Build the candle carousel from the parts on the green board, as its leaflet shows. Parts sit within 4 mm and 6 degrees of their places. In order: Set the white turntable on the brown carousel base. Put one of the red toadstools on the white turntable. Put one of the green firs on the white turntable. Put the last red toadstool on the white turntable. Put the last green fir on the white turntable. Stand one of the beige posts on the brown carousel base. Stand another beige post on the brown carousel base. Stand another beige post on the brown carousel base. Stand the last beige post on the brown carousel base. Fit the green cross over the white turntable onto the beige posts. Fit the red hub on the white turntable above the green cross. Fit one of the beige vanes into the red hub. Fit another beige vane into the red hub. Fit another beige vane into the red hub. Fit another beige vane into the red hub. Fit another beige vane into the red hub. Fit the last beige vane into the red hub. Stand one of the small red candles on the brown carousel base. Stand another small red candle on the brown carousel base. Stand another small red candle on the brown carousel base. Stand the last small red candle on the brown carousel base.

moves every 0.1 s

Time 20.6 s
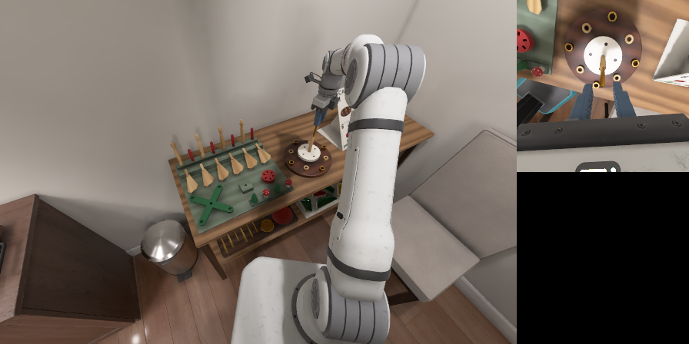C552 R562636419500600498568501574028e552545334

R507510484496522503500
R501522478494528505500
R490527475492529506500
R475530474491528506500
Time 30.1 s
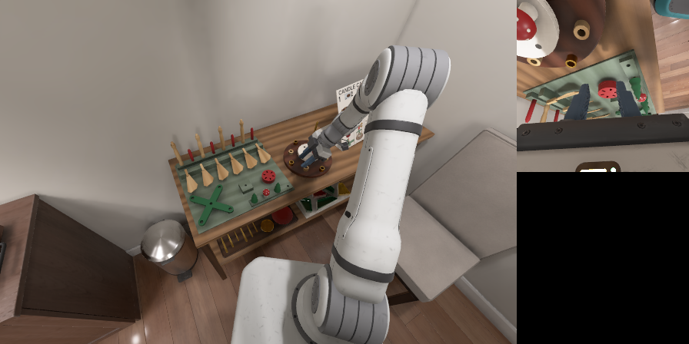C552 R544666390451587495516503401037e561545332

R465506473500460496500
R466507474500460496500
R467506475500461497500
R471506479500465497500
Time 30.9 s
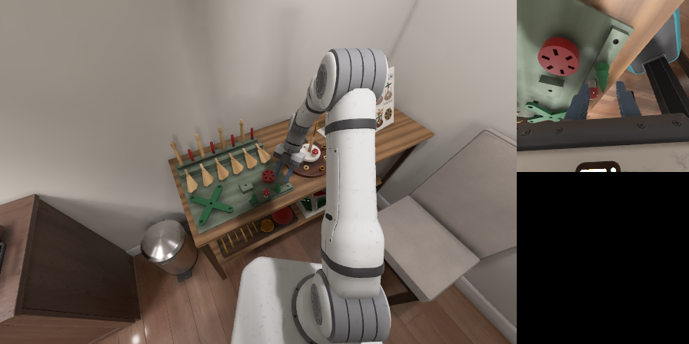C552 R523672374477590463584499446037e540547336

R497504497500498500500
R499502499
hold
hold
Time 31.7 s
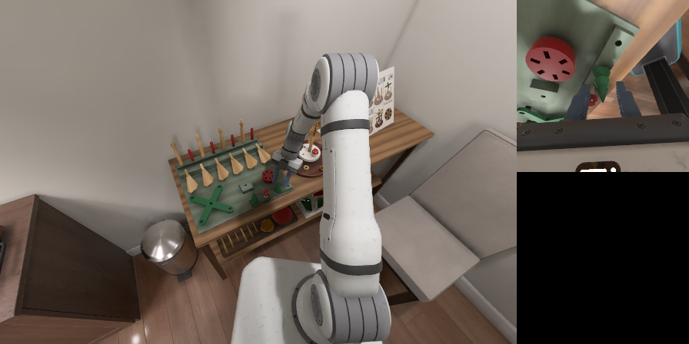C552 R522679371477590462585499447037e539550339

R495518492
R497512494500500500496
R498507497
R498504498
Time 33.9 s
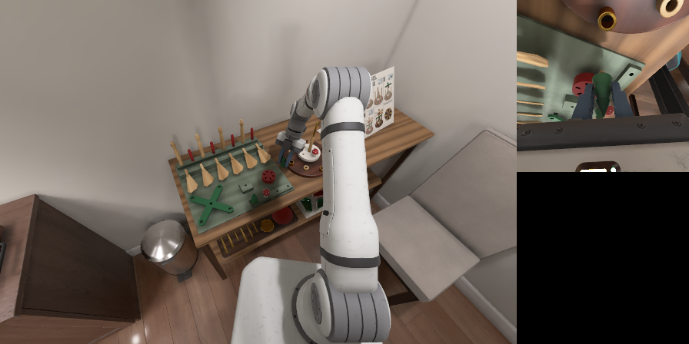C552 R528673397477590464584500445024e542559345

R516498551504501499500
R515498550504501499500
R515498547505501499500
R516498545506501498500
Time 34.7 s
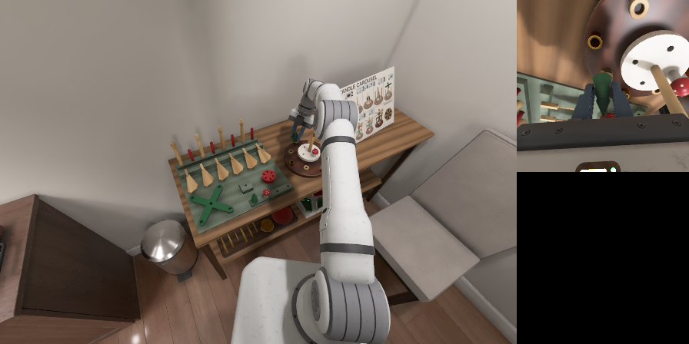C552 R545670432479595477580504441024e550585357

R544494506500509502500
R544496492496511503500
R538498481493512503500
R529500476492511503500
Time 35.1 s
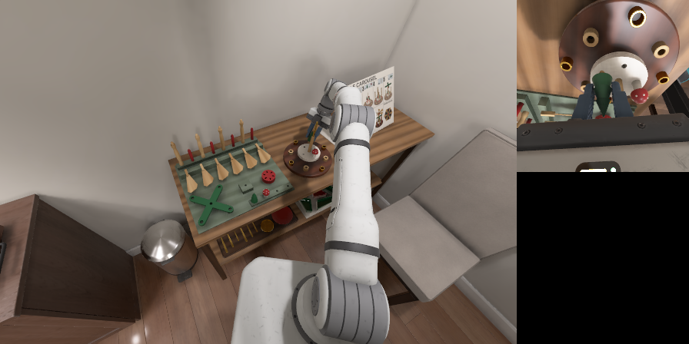C552 R562668429471592475570503428024e561588356

R519503479493507502500
R511504485495504502500
R505504493497502501500
R502503497
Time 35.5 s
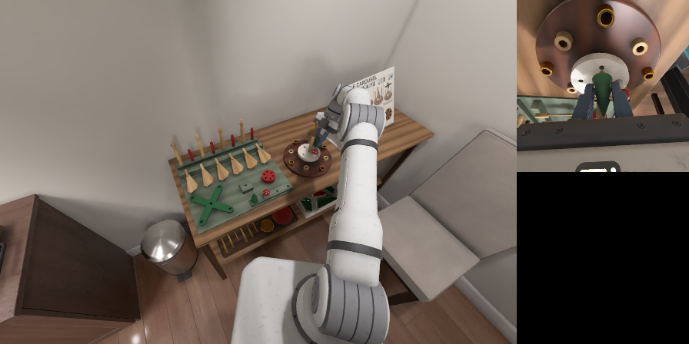C552 R567670423467590471565499424024e566586355

R500502499
hold
R500500500500501500500
hold
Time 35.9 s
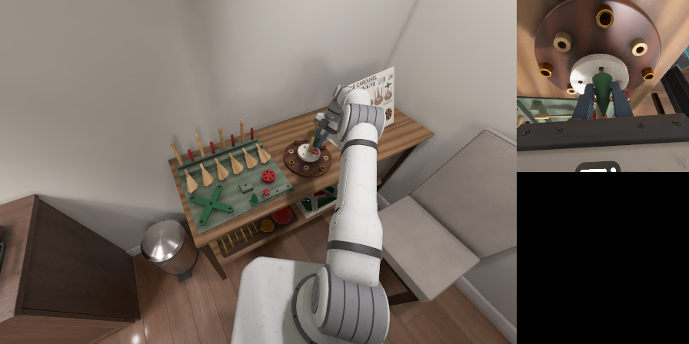C552 R567671423467590471565499424024e566587355

hold
hold
R499502499
R500504499500499500500
R500505500
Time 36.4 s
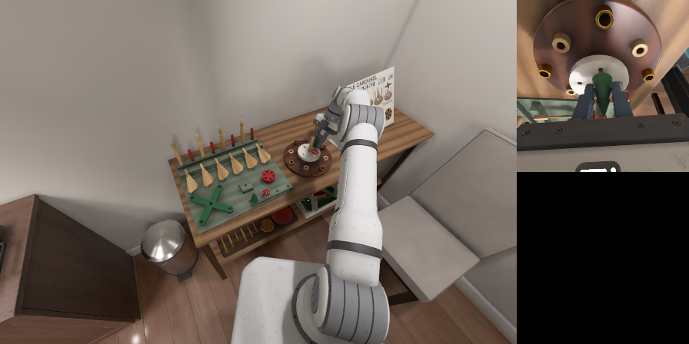C552 R567672423468590471565499424024e566587355

R500506500
R500505500
R500504500
R500504500
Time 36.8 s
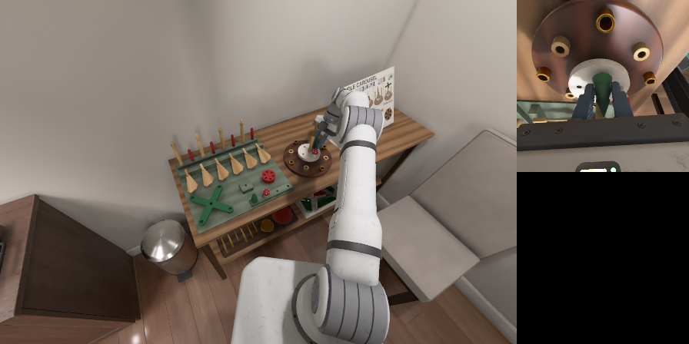C552 R567674423468590471565499424024e566588355

R500504500
hold
hold
hold
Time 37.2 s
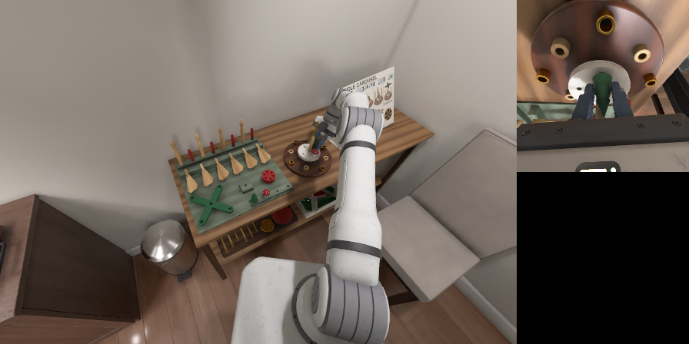C552 R567675423467590471565499424024e566589356

hold
R500500499500500500510
R500500499500500500509
hold
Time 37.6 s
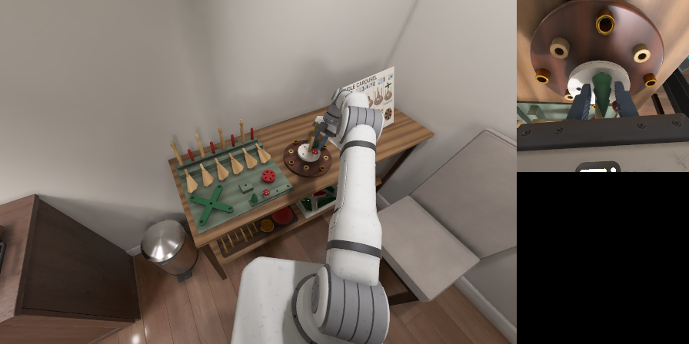C552 R567675423467590471565499424033e566589356

hold
R501496501500500500505
R504489504
R507480507
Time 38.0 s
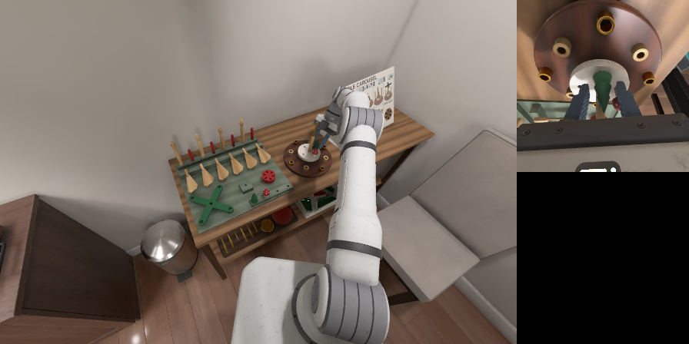C552 R568672424467590471565499424038e566589356

R509472509
R503467512504499501500
R491464516510496502500
R475463517513494502500
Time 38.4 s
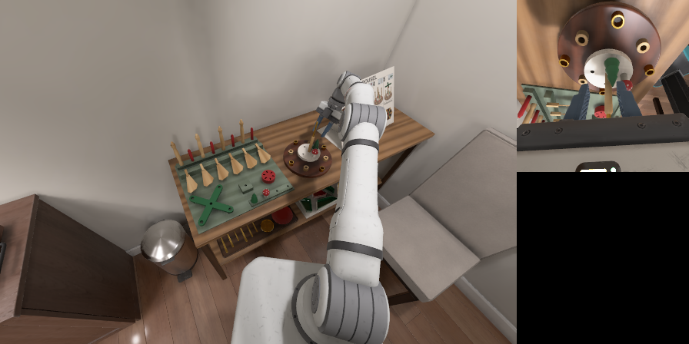C552 R568660429467591476567505426038e566586355

R461467513512495501503
R451475505508497500500
R445484493502500499500
R446493481497501498500
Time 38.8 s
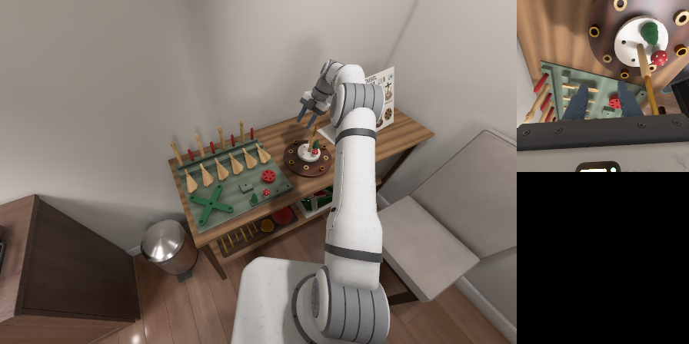C552 R546649430468593485570513430041e556570351

R452501469493499498500
R461507458491497500500
R470513449490495502500
R475517445490493503500
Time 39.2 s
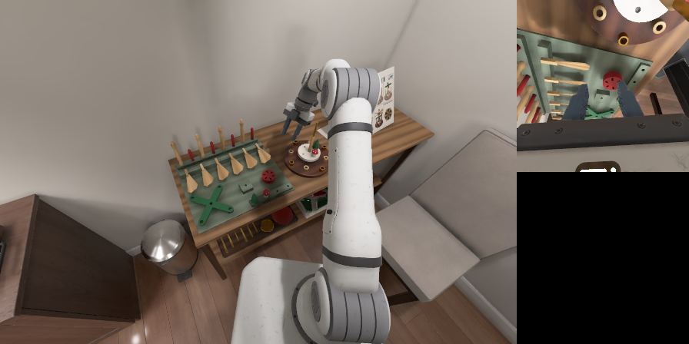C552 R531653411469591471574504433041e547560346

R477520444490492503500
R477524446491493503500
R477526448493494503500
R477527450494494503500
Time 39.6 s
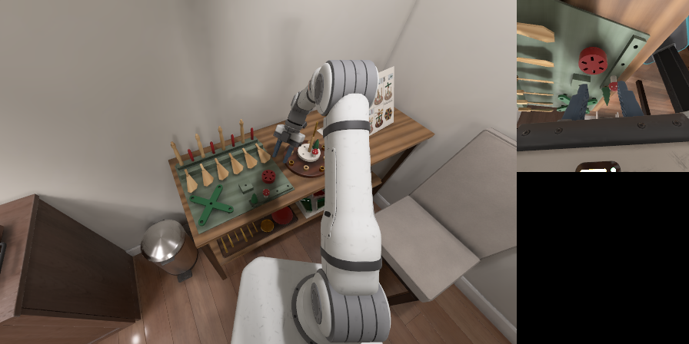C552 R521663389469585458580500440041e542554342

R476526450495494503500
R478525454496495502500
R483522462497496501500
R488518471
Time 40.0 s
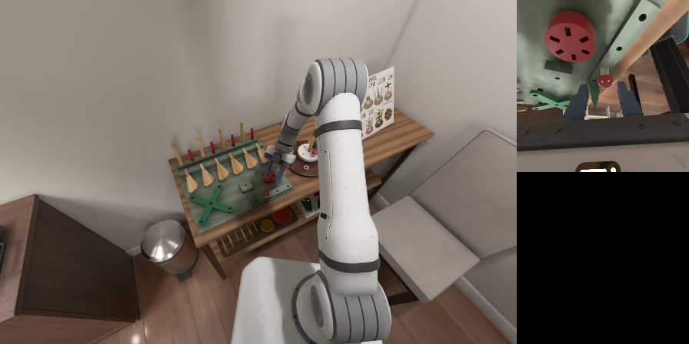C552 R513673371470582452584499446041e537553341

R492513481499499500500
R495508489
R497505494
R499503497
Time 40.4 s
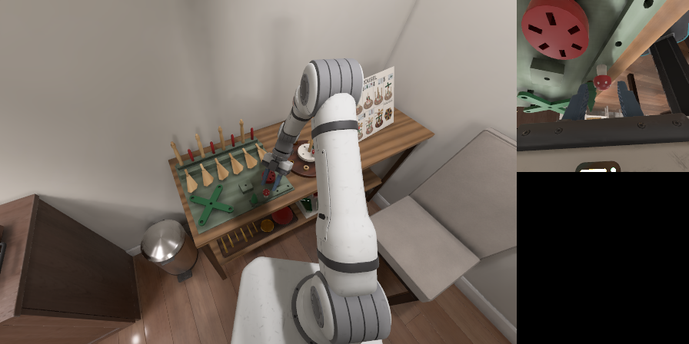C552 R511677366470582451584499446041e535553341

hold
R500500500
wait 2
R497507496
R495514491
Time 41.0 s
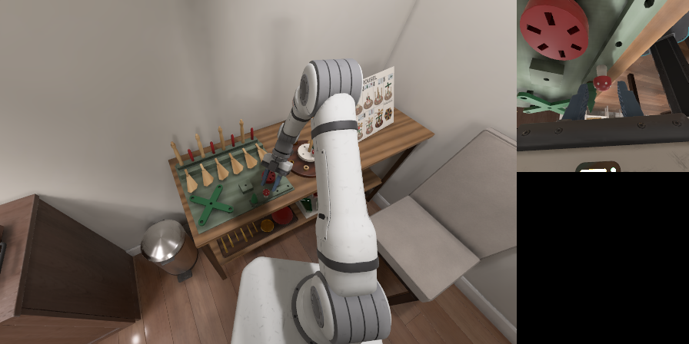C552 R510678366470582451584499446041e534554342

R494516490
R495513492500499500494
R496509495
R498505496
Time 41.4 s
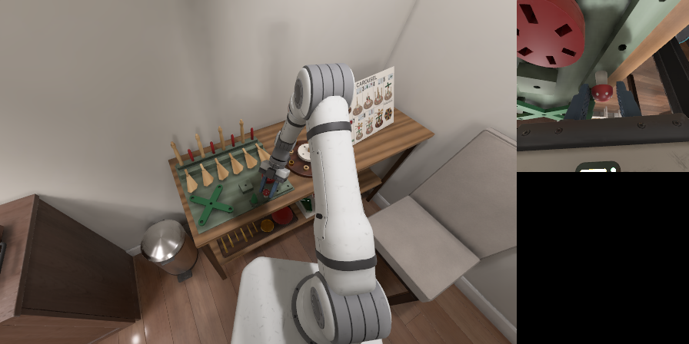C552 R508684362470582451585499447035e532557343

R499502498
hold
hold
R500500500500500500490
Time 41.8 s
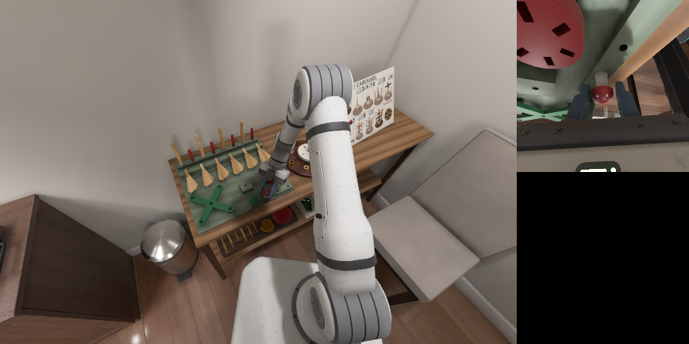C552 R508684362470582451585499447035e532557343

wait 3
R500500500500500500496
hold
hold
R500492500
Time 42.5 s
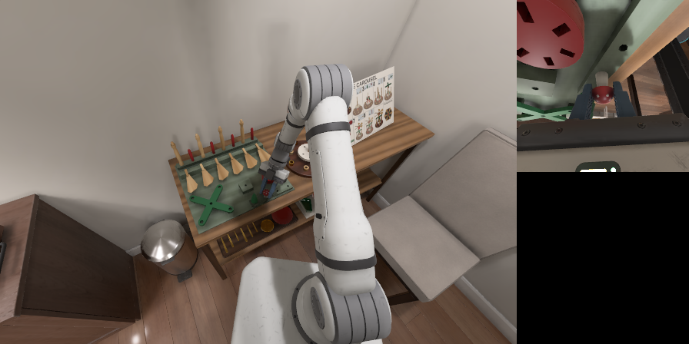C552 R508684362470582451585499447028e532557343

R500483500
R501477501500499500500
R504477505500497501500
R512481515500490501500
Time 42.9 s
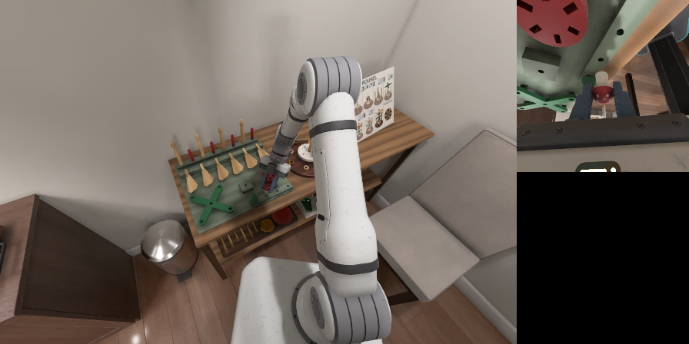C552 R509675364471582450586500450028e533552340

R520486526501482500500
R528492536501475500500
R534495543502471499500
R537497547503468499500
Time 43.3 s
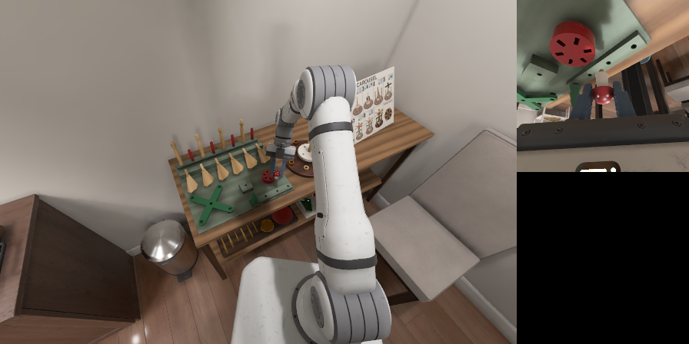C552 R521672379491583445599500485028e534558344

R537497550504467499500
R536498552504466500500
R535498553503467500500
R534497552503468500500
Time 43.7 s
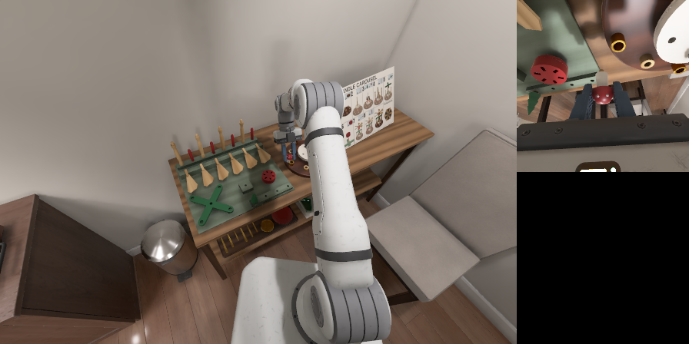C552 R536670401516585450595500532028e535570351

R533495550502469500500
R534495546500471499500
R534497541498473497500
R532499532497478496500
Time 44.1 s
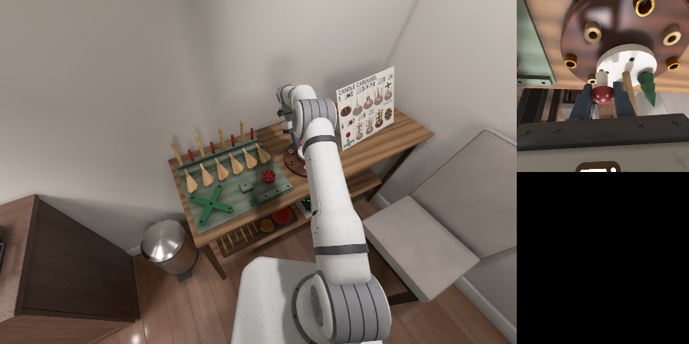C552 R550668420536584460575500566028e536583357

R527501523497483497500
R519503515498489498500
R512505509499493498500
R506505504
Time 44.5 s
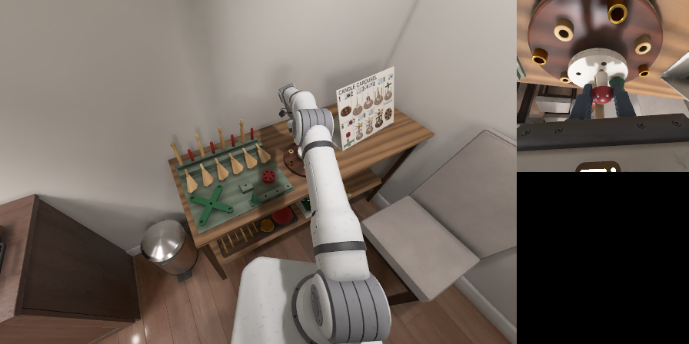C552 R557670426544582463564500576028e537593359

R503504501500498499500
hold
R500501500
hold
hold
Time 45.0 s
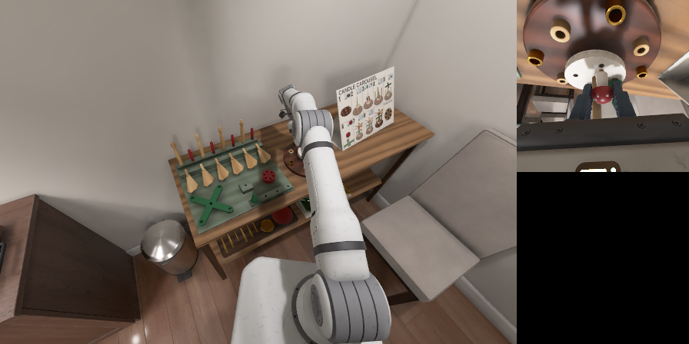C552 R558671426545582464564499577028e537594359

hold
R500502500500502500500
R501504500500503500500
R501506500
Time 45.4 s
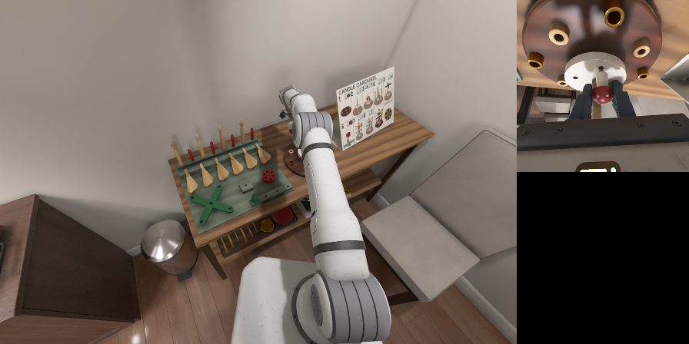C552 R558672426544582462566499575028e538595360

R500505500
R500505500
R500504500
R500504500
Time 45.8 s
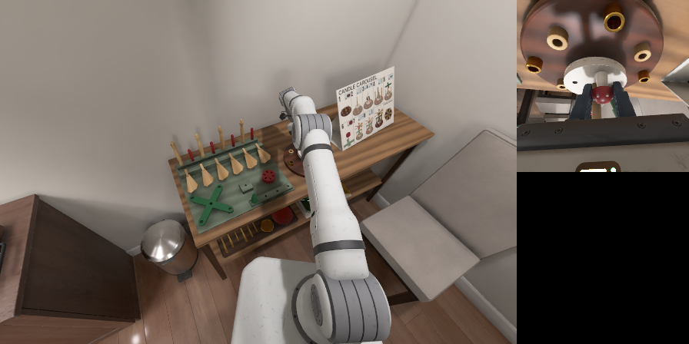C552 R558674426544582462566499575028e538597360

R500503500
R500502500
hold
hold
R500500499500500500510
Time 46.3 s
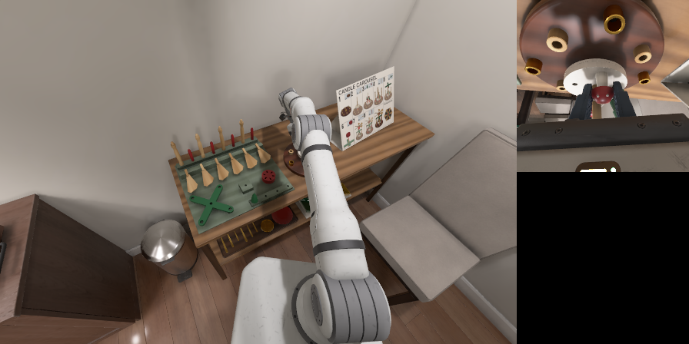C552 R558675426544581462566499575028e538598360

R500500499500500500507
hold
R500500500
R500499501500500500503
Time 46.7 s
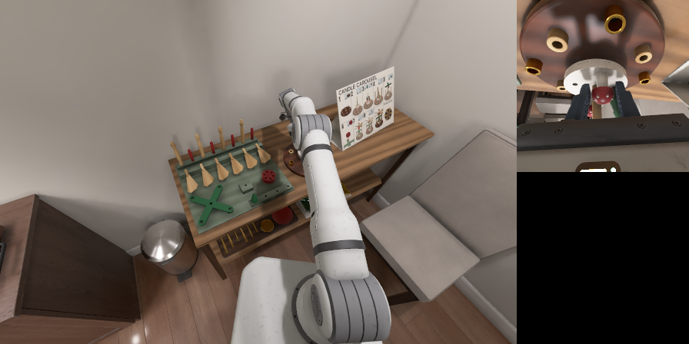C552 R558675426544581462566499575035e538598360

R497494503
R494489505
R490484505
R488483504
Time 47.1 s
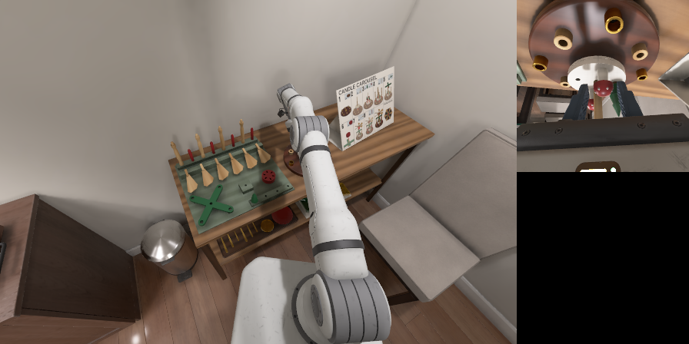C552 R555670428544582462566499575040e537599360

R483485498
R479490490499499500500
R476493483499499501497
R475496478499499501500
